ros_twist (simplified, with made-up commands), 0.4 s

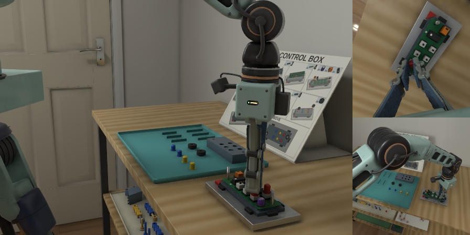R 667 -14 67, 0 -1 -100, 13 99 -1, 11. Base. Camera 708 -655 338, -28 93 -24, 96 29 0

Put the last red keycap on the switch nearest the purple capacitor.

twist: {linear: {x: 0.000, y: 0.000, z: 0.002}, angular: {x: 0.00, y: 0.00, z: 0.00}}
gripper: {position: 0.026}
cmd_vel: {linear: {x: 0.000, y: 0.000}, angular: {z: 0.000}}
